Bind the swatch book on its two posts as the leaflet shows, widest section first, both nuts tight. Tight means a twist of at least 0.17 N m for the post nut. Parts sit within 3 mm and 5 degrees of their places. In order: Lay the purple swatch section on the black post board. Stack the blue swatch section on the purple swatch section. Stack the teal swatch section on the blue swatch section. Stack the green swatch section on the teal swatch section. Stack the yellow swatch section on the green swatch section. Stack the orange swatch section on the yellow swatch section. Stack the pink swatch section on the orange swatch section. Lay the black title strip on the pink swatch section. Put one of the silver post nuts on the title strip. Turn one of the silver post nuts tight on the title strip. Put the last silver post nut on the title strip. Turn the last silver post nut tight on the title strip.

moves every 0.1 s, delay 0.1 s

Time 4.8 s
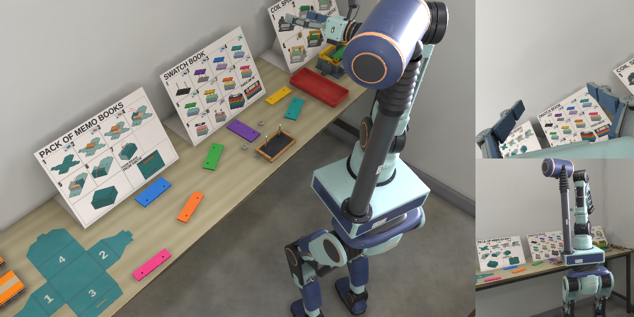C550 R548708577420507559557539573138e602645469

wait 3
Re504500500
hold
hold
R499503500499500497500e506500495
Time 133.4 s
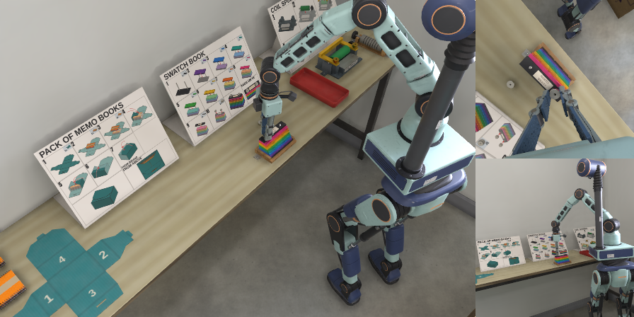C550 R526801536500600500523500403023e589671527

R500502500499555500500
R500502500499556499500
R500502500499556499500
R500502500500556499500
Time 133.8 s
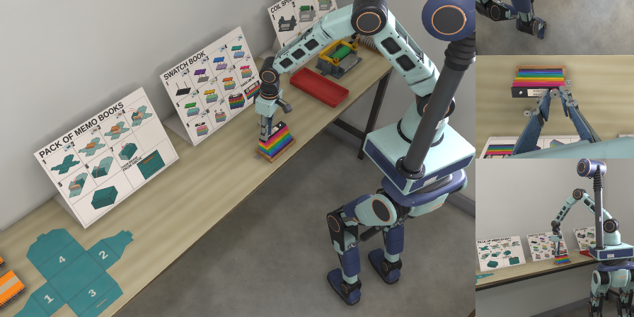C550 R526801536500600500443500418023e588670520

R500503500500555499500
R500503500500557499500
R501503500500556499500
R501503500500556499500
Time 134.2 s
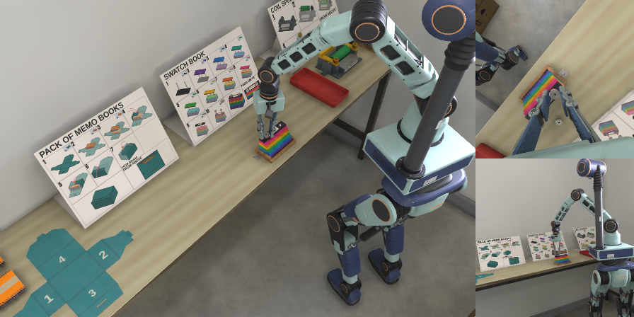C550 R526801536500600500401500487023e586671512

R501503500500556499500
R501503500500555499500e494507479
R501504500500547499500
R502504500500538499510
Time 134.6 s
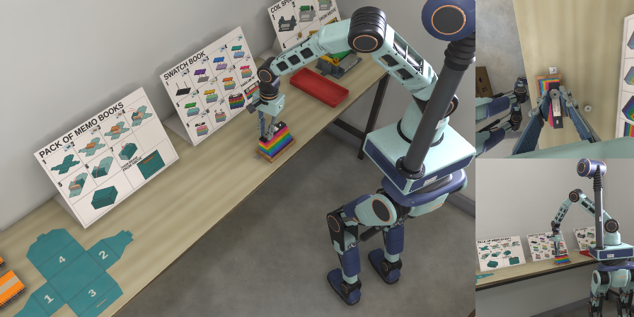C550 R525801536500600500422500563024e584673504

R502503500500522499500
hold
hold
R500501501500497500500
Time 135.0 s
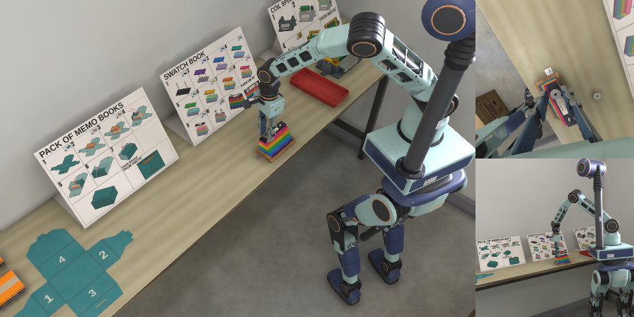C550 R526801536500600500442500581033e583675501

R500501501500485500500
R500501500500469501500
R500500499500455501500
R500499500500445501500
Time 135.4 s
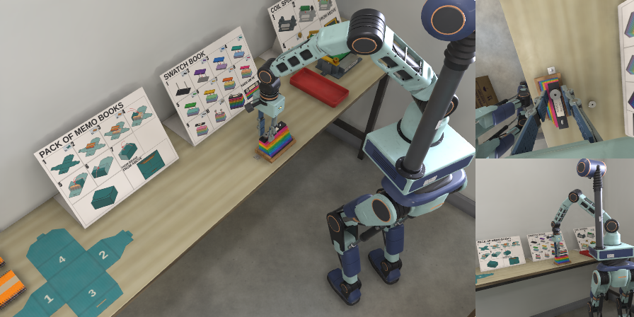C550 R526802536500600500419500559034e584674503

R499499500500442500500
R500500501501443500500
R500501501500450501500
R500500501500462501500
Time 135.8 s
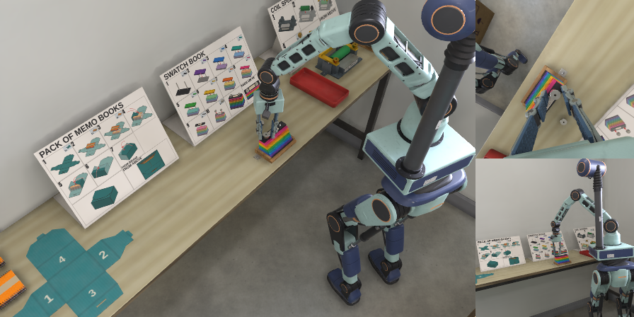C550 R526801536500600500402500479034e586672511

R499500501500479500500
R500500499500492500500
hold
hold
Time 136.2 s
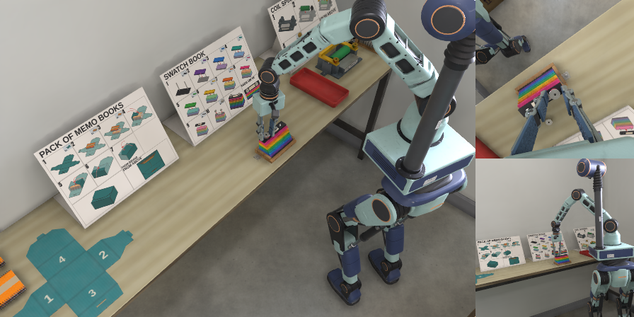C550 R526801536500600500412500453034e587671515

R500500500
R500499500500501500478
hold
hold
hold
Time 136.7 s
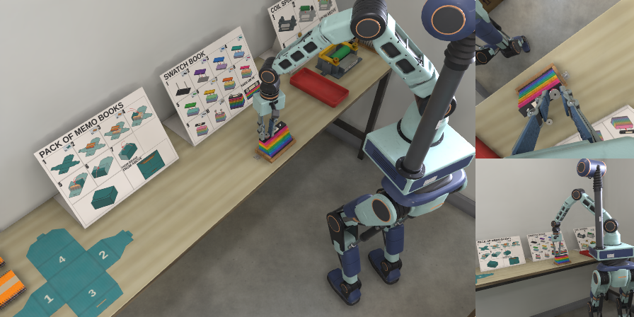C550 R526801536500600500411500454025e587671515

hold
hold
R500500500500501499500
R500500500500509499500
R500501500500518500500
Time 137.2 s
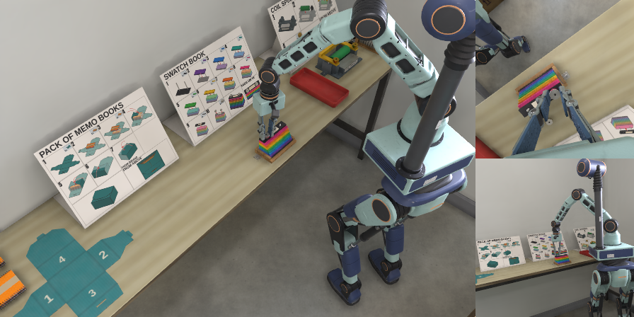C550 R526801536500600500411500454024e587671515

R500501501500527500500e497502488
R500501501500532500500
R500501500500529500500
R500501500500524500500
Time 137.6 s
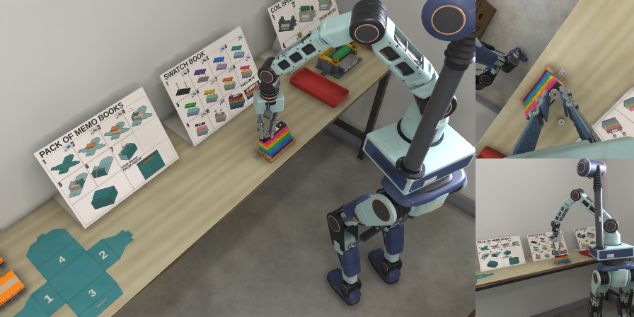C550 R526801536500600500401500489024e586671511

R500501500500514500500
hold
R501501500500501500500
hold
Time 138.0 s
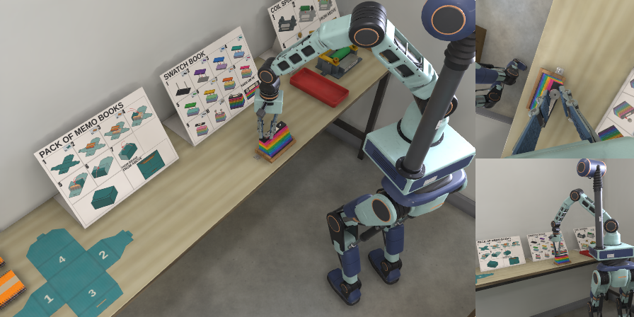C550 R526801536500600500401500511024e585672508

R501501500500502500500
R500501500500506500500
R500501500499511499500
R501501500499514499500
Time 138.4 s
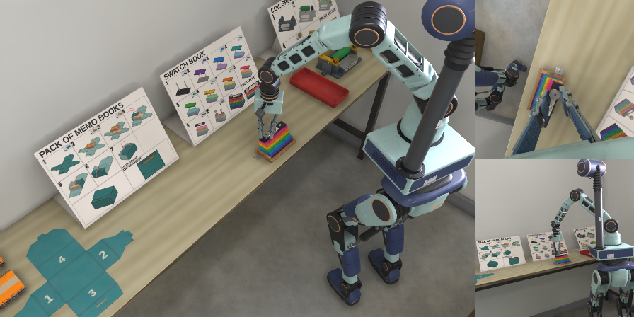C550 R526801536500600500401500516024e585672508

R501500500500514500500
hold
R501500500500503500500
hold
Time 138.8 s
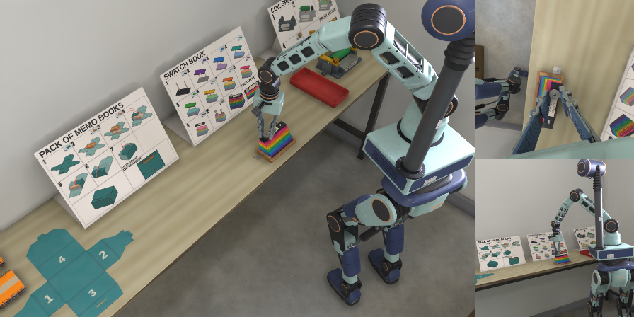C550 R526801536500600500405500531024e585672507

hold
R501500500500506499500
R501501500500512499500
R500501500500514500500
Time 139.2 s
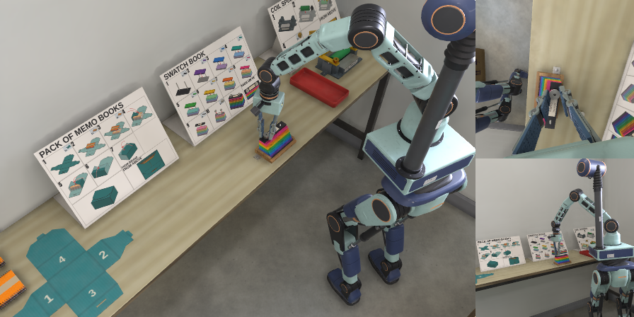C550 R526801536500600500407500537024e585672506

R500500500500513500500
R500500501500508500500
hold
hold
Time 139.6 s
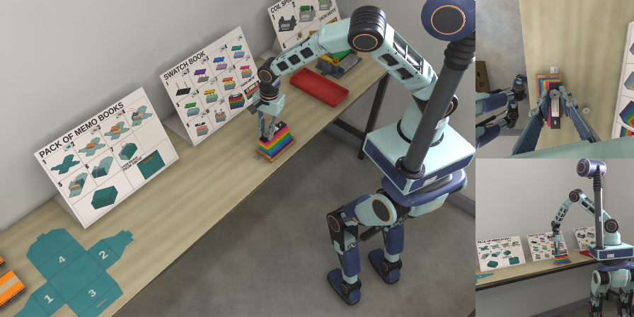C550 R526801536500600500413500549024e584673505

R500500500500514500500
R501501500500527499500
R501501499500532499500
R501501499500530500500
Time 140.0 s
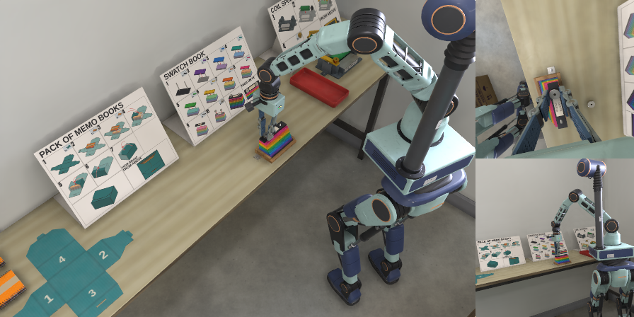C550 R526801536500600500429500570024e584674503

R501501499500518500500
R500500499500507500500
hold
hold
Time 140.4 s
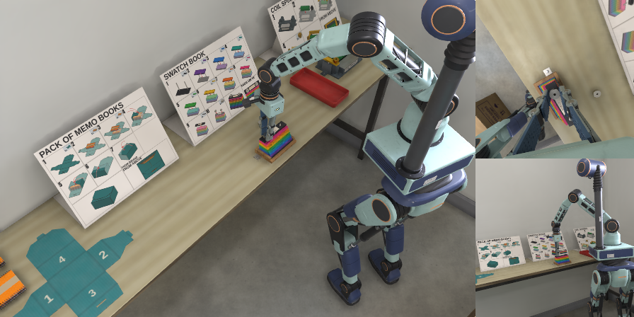C550 R526801536500600500446499584023e583674500

R500500500499506499500
R500500500499512499500
R500500500500514500500
R500500499500513500500
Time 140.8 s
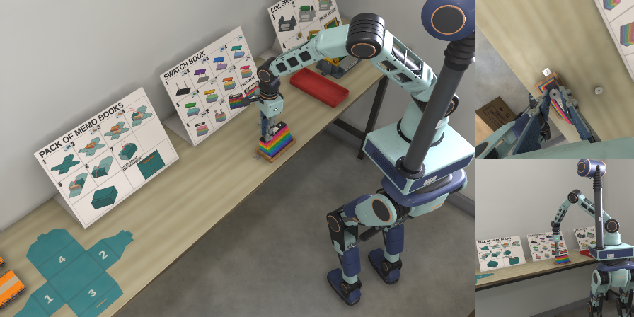C550 R526801536500600500455500589024e583675500

R500500499500509500500
hold
hold
R500500500500500500511
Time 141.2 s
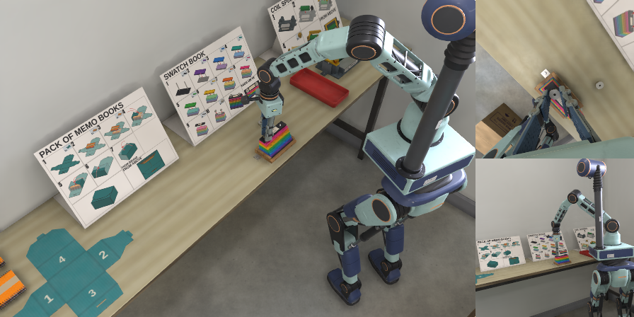C550 R526801536500600500464500593023e583675498

hold
hold
hold
hold
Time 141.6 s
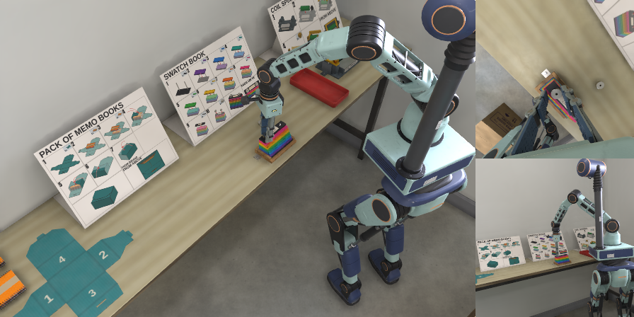C550 R526801536500600500464500593034e583675498

R500496502499498500500
R499491503499495500500
R498484508499489500500
R497482512499483500503
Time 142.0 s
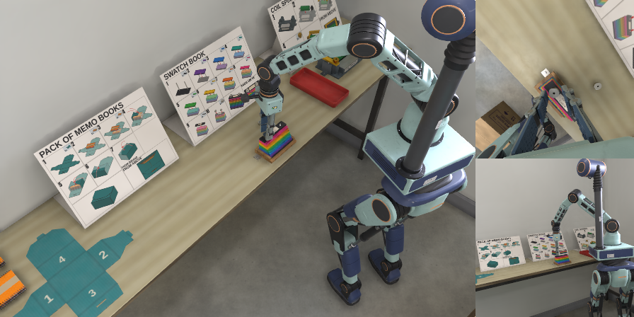C550 R525797538500600499457501590035e584674500

R497485522499476501500
R497490529500471501500
R498498532500469500500
R497507533500467500500e492509525
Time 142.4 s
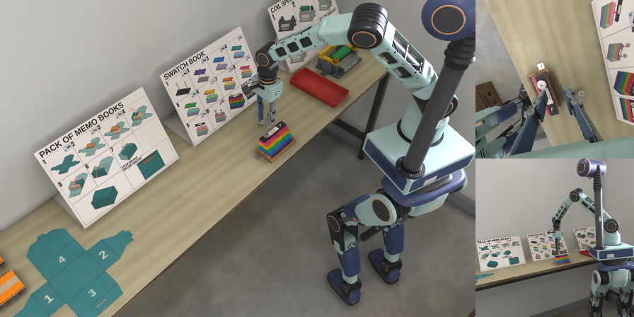C550 R524793547500600498428501570038e585672507

R497515534501466501500
R497519532501468502500
R498521530501470501500
R498521525501473501500
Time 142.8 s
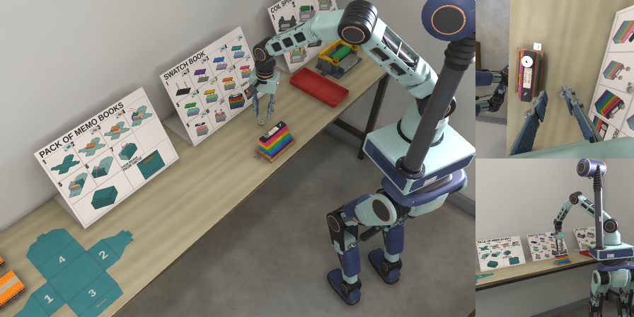C550 R523800561500600499404501528038e581677519

R499518519501478501500
R500514514501483501500
R500510510501488501500
R499506506500493501500
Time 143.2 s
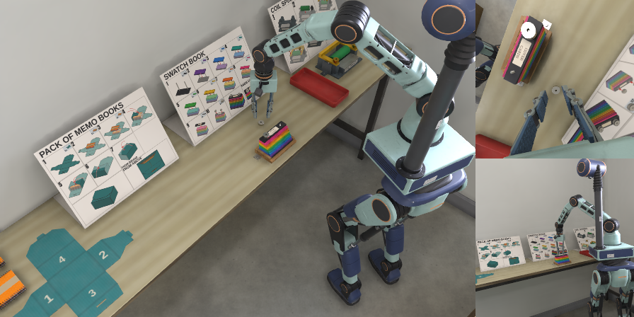C550 R523807569500600500400500496038e579683528

R500503502
hold
hold
hold
R500502501
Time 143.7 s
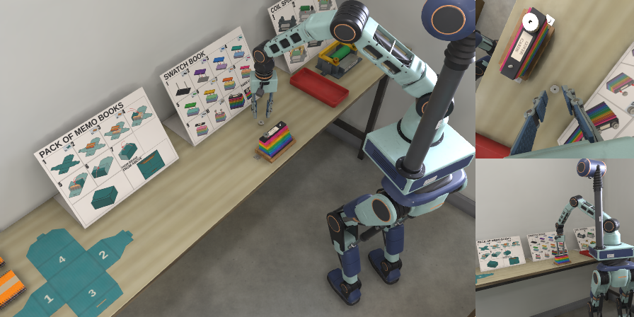C550 R523808570500600499400500493038e579683529

R500504502
R500510502
R500515503
R500518502
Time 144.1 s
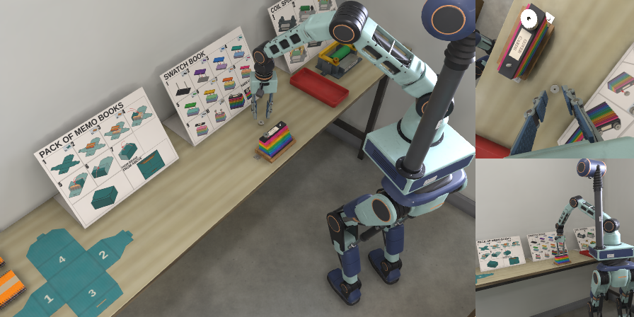C550 R523810571500600499400500493038e578684530

R500518501
R500515500
R500511500
R500507500
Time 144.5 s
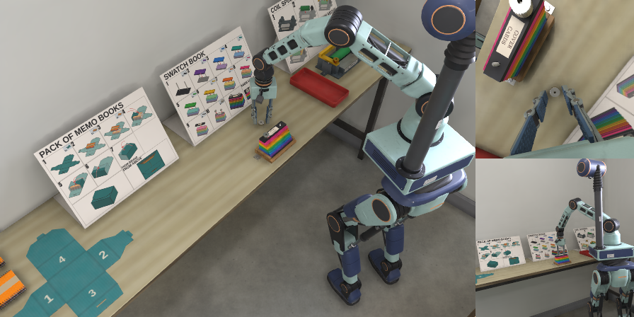C550 R523818571500600500400500493038e575689532

hold
hold
R500500500501500500474
hold
